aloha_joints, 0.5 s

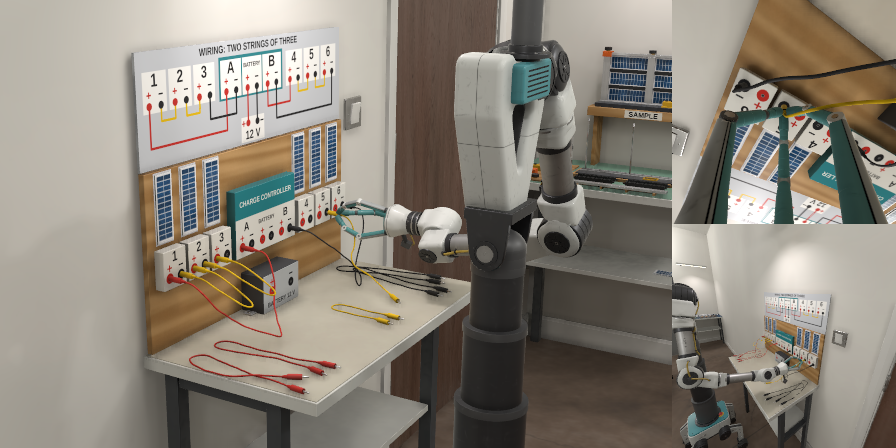R joints -10 23 5 85 -8 13 -58, 615 -470 965, 100 0 -3, 0 100 0, 3, tips 0 -8 199, 8 5 200, -5 2 198. Torso joints 513. Base. Camera -625 1631 1631, 49 -83 -27, -86 -51 0
[-0.181, 0.402, 0.093, 1.486, -0.143, 0.224, -1.021, 0.01, 0.000, -0.008, 0.199, 0.008, 0.005, 0.200, -0.005, 0.002, 0.198, 0.513, 0.000, 0.000, 0.000]

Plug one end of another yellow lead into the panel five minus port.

[-0.143, 0.406, 0.077, 1.454, -0.142, 0.219, -1.021, 0.00, 0.000, -0.001, 0.197, -0.002, -0.001, 0.196, 0.002, -0.001, 0.196, 0.513, 0.000, 0.000, 0.000]
